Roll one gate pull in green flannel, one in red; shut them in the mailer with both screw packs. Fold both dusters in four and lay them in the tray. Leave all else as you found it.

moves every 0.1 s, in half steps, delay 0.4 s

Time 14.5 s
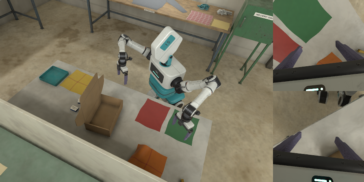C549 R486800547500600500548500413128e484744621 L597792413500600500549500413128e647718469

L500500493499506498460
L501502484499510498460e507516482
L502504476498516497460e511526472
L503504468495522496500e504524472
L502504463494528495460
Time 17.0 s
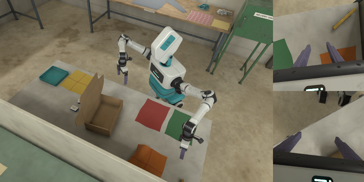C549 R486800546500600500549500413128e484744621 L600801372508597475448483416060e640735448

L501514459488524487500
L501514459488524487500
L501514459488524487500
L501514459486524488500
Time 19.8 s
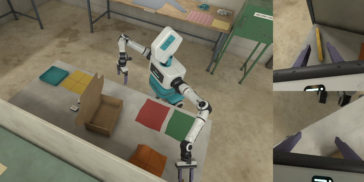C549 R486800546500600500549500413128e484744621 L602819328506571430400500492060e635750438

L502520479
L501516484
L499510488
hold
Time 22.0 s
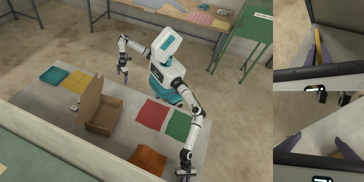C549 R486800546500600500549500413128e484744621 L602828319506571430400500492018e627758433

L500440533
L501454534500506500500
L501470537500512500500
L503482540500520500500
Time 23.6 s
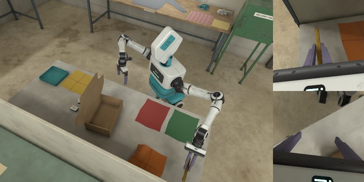C549 R486800546500600500549500413128e484744621 L605808354467571438411499546018e665745459

L507496555500532500500
L507496555500532500500
L505496556500532500500
L505496559500532500500
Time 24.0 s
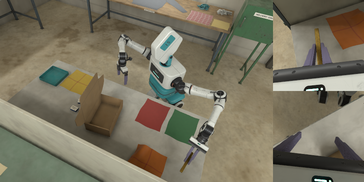C549 R486800546500600500549500413128e484744621 L606807364455571446423500563018e672750465

L504498562500530500500
L505500564500530500500
L507500565500532500500
L506500568500532500500
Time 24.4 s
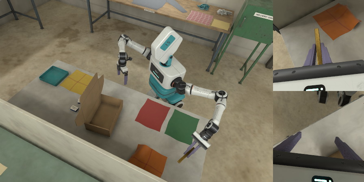C549 R486800546500600500549500413128e484744621 L607807376443571458440500580018e679757471

L505500569500530500500
L505502569501530502500
L505502569503532500500
L506504568502532499500
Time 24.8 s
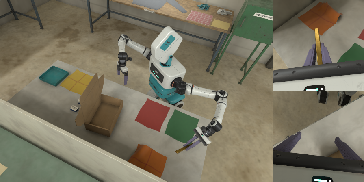C549 R486800546500600500549500413128e484744621 L609807392434571474463500593018e684763478

L506504568500530500500
L505506566500530500500
L505506566500532500500e506520511
L505506564500532500500
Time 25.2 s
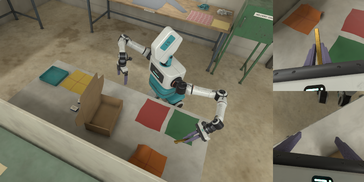C549 R486800546500600500549500413128e484744621 L610808407430571490486500599018e686766483

L506508561501530502500
L505510556501530502500
L507510552500532500500
L507512550500530500500
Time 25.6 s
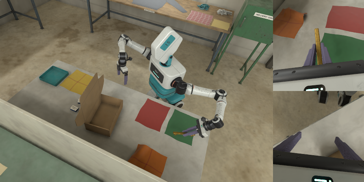C549 R486800546500600500549500413128e484744621 L611810421430571507510500600018e687770486

L504518545500524500500
L503532538500518500500
L505542529502512499500
L504540519502508499500
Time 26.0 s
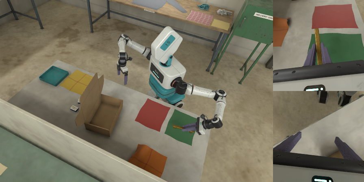C549 R486800546500600500549500413128e484744621 L612812432432571521530500595018e687772487

L502530513500506500500
L500514507
hold
hold
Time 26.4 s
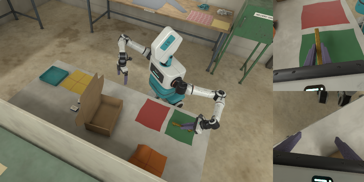C549 R486800546500600500549500413128e484744621 L613820439436571529541500591018e688774488

L504498505
L506500508
L510502513
L511504514
L511508514
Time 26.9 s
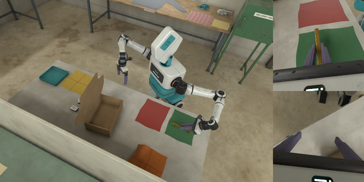C549 R486800546500600500549500413128e484744621 L613823441436571530543500590018e688775488

L508510514
L507512512
L504512509
L501510504
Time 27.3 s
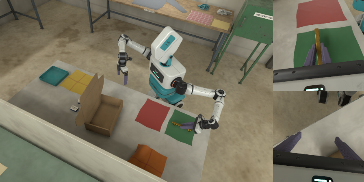C549 R486800546500600500549500413128e484744621 L615824443436571530543500590018e689775491

L501508502
hold
hold
hold
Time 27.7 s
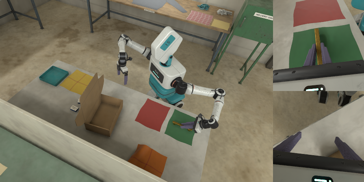C549 R486800546500600500549500413128e484744621 L616827446436571530543500590018e689775494

L500500500500500500537
hold
hold
hold
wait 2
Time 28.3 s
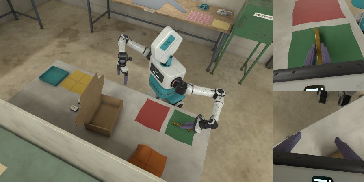C549 R486800546500600500549500413128e484744621 L616828446436571530543500590018e689776494

hold
hold
L504490499
L509476498
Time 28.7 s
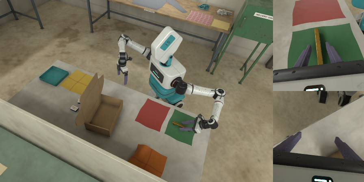C549 R486800546500600500549500413128e484744621 L616828446436571530543500590055e689776494

L510462497
L509454496
L506452495498494494500e500484507
L501454494496488488500
L497456492494486482500
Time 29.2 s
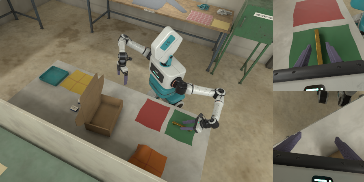C549 R486800546500600500549500413128e484744621 L618824446436571530543500590055e689774495

L492458489494484479500
L486462485494482479500e495472494
L482464483494482479500e496492481
L477470483493484480500e495496474
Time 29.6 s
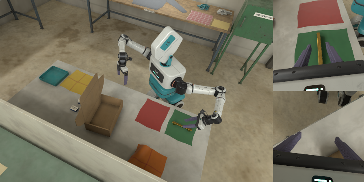C549 R486800547500600500549500413128e484744621 L618815444439576525538500593055e689771496

L475476484494484482500e493496468
L479482488495488486500e493498470
L483488490497492492500e493502475
L489494496499496496500e498500487
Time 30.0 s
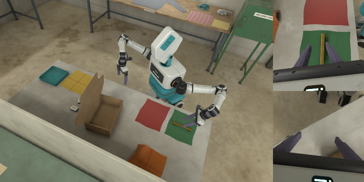C549 R486800546500600500549500413128e484744621 L615806441451586514525499597055e688764494

Le499498496
hold
hold
hold
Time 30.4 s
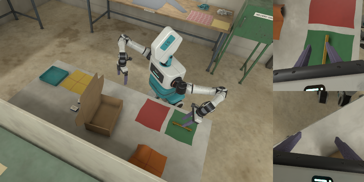C549 R486800546500600500549500413128e484744621 L611803439458591507517500599055e687764487

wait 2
B500500502
R500500497 L499500498
B500500503
R500500497 L496500498 B500500504
R500500497500498500500 L494500499500502500500 B500500505
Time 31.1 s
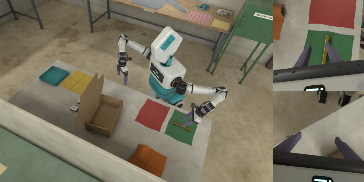C549 R486800546500600500549500413128e484744621 L611803439458591507517500599055e687763488

R502500496 L493500500 B500500506
R500500497 L492500499500502500500 B500500507
R500500497 L489500498500502500500 B500500508
R500500497 L487500500500502500500 B500500508
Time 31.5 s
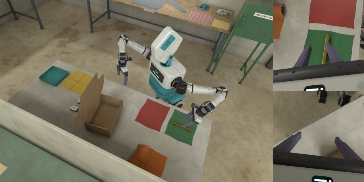C549 R486800545500600500550500413128e483744619 L612803439458591507516500599055e687763488

R500500497 L487500500500504500500 B500500509
R500500497500498500500 L486500498 B500500510
R500500497 L485500496500504500500 B500500511
R500500497 L482500496500504500500 B500500512
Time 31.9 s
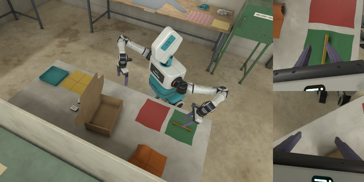C549 R487800542500600500552500415128e482744616 L612803439458591507516500599055e688763488

R500500497 L480500497500504500500 B500500513
R502500496 L479500498500504500500 B500500513
L478500497500506500500 B500500514
R500500497500498500500 L476500495500506500500 B500500515
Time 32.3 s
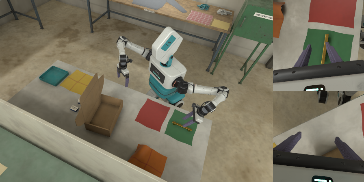C549 R488800538500600500556500417128e480743611 L613803439458591507515500599055e690762488

R500500497 L476500495500504500500 B500500516
R500500497 L475500497498506501500 B500500516
R500500497 L473500498498506501500 B500500517
R500500497 L470500497500506500500 B500500518
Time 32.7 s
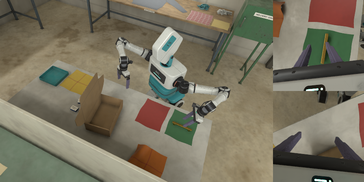C549 R489800533500600500559500419128e479743605 L614803439459591507515500599055e692762487

L469500496500506500500 B500500518
R502500499 L468500494500508500500 B500500519
R502500499500498500500 L466500495501508502500 B500500520
R500500497 L466500495501508502500 B500500520
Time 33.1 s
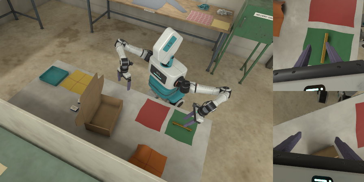C549 R491800527500600500563500423128e477743601 L614803439458591506514500599055e694762487

R500500497 L466498495500508500500 B500500520
L466500495500508500500 B500500521
R502500499 L464500495498508501500 B500500522
L462500493498508501500 B500500522
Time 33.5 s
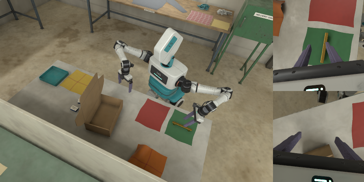C549 R494800520500600500569500428128e475743591 L615803439458591506514500599055e696762484

R500500497 L461500495500508500500 B500500522
L461500495500508500500 B500500523
L462500493500508500500 B500500524
R502500499 L461500495500508500500 B500500524
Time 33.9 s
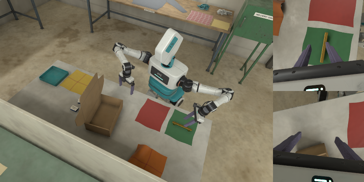C549 R497800514500600500573500432128e474743585 L615803439458591506514500599055e698762483

L458500494500510500500 B500500523
L458500494500510500500 B500500524
L458500494500510500500 B500500524
R502500499500498500500 L458500494498510501500 B500500525
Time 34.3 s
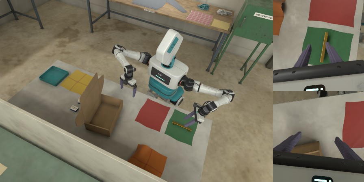C549 R501800507500600500578500437128e473743576 L616803439458591506513500599055e699765481

L457500493498510501500 B500500525
L457500493500508500500 B500500525
L457500493500508500500 B500500525
L455500494500510500500 B500500525
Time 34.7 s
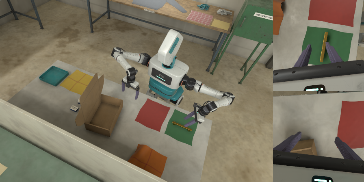C549 R506800500500600500583500444128e473743565 L616803439458591506513500599055e700771477

L455500494500510500500 B500500525
L455500494500510500500 B500500525
L455500494500510500500 B500500525
L455500494500510500500 B500500525
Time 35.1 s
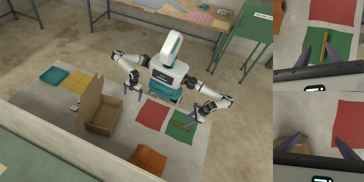C549 R512800493500600500587500451128e473743555 L616803439458591505512500599055e698777474

L457500493500510500500 B500500525
L457500493498510501500 B500500525
L455500494498510501500 B500500525
L455500494500510500500 B500500525
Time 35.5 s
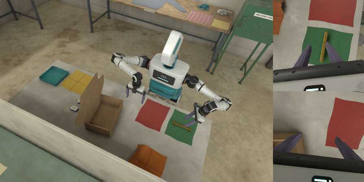C549 R517800488500600500590500457128e474743548 L616803439458591506512500599055e697781472

L455500494500510500500 B500500524
L457500493500510500500 B500500524
R498500501 L458500494500510500500 B500500524
L458500494498510501500 B500500524
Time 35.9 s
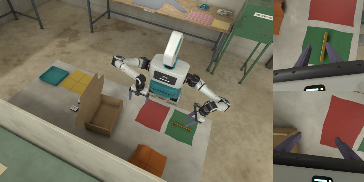C549 R523800482500600500593500464128e476743539 L616803439458591505513500599055e695784472

L458500494498508501500 B500500523
L458500494500508500500 B500500522
R498500501 L458500494500510500500 B500500522
L460500493500510500500 B500500522
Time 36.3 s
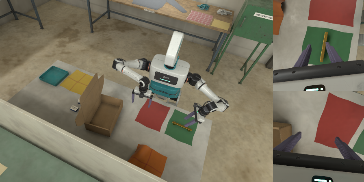C549 R529800477500600500596500471128e478743531 L616803439458591506513499599055e693785472

L461500495500508500500 B500500522
R500500500500502500500 L461500495500508500500 B500500521
R498500501 L462500493498508501500 B500500520
L462500493498508501500 B500500520
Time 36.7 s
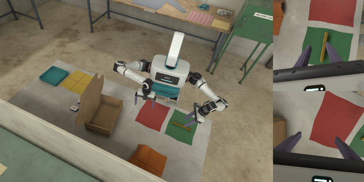C549 R535800473500600500597500477128e481743523 L616803439458591506513500599055e692785474

R498500501 L464500495500508500500 B500500520
R498500501 L465500497500508500500 B500500519
L466500495500508500500 B500500518
R497500502 L465500494500508500500 B500500517
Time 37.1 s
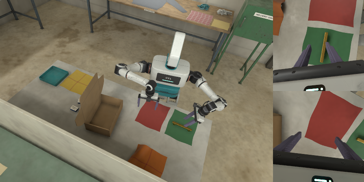C549 R541800469500600500599500483128e484743516 L615803439458591506513500599055e690785475

L466500495498506501500 B500500517
R497500500499502498500 L469500496498506501500 B500500516
R497500500 L472500496500506500500 B500500515
L471500495500506500500 B500500514
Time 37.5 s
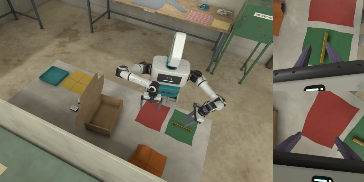C549 R548800466500600500599500489128e487743508 L615803439458591506514499599055e688784477

R498500501 L472500496500506500500 B500500514
L475500497500506500500 B500500514
R498500501 L478500497500506500500 B500500513
R496500501 L476500495500506500500 B500500511
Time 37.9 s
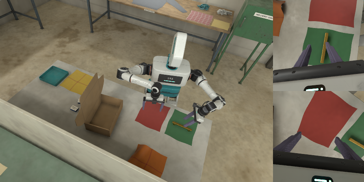C549 R551800464500600500600500493128e488744505 L614803439458591506514500599055e688783478

R496500501500502500500 L475500497 B500500510
L478498497498504501500 B500500510
R498500501 L482498499498504501500 B500500509
R498500501 L483500498500504500500 B500500508
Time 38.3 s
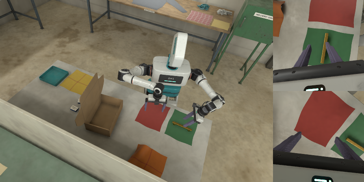C549 R555800463500600500600500497128e491744500 L614803439458591507515499599055e686782480

R496500501 L483500498500504500500 B500500507
L486500498500504500500 B500500507
R497500502500502500500 L489500498 B500500506
L489500498500502500500 B500500505
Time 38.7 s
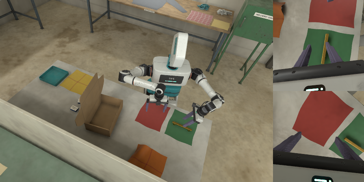C549 R558800462500600500600500499128e492744498 L613803439458591506515500599055e685782481

R496500501 L489500498 B500500503
R496500501 L492500499500502500500 B500500503
L492500499500502500500
R498500501 L494500499
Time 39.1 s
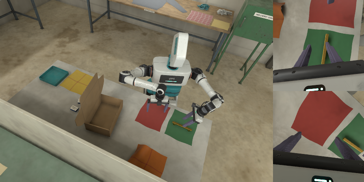C549 R559800462500600500600500500128e493744496 L613803439458591507515500599055e684781481

R497500502500502500500 L494500499
R496500501 L494500499500502500500
L497500500
hold
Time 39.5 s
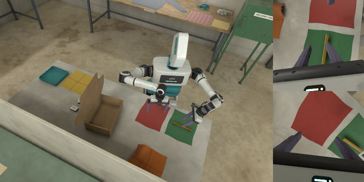C549 R559800461500600500600500501128e493744496 L611803439458591507516500599055e683781481

hold
R500500500500504500460 L505500496502494499485
R500500497500508500460 L510500493500488497500e510490503
R502500496500514500460 L514500489502480496500e520480507
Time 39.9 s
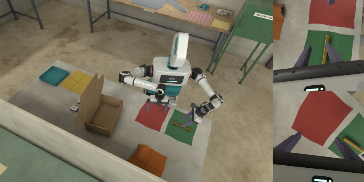C549 R559800462500600500600500500128e492744496 L611803439458591507517500599055e682780481

R502500496500518500460 L518500487504472495500
R504500495500522500460 L522502483504468495500
R504500492500524500460 L524500482504466495500
R504502492500524500460 L526500481504466492500
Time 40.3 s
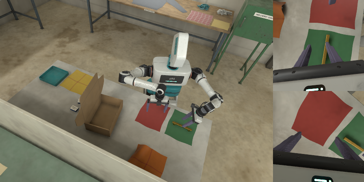C549 R559800461500600500600500496112e493744496 L612803438459591505511499599055e684778482

R504502492500524500466 L522502483504466492500
R505502494500522500500 L522502483502466493500
R507502492500522500500 L522500483502466493500
R508504491500524500500e509490498 L522500483504466492500
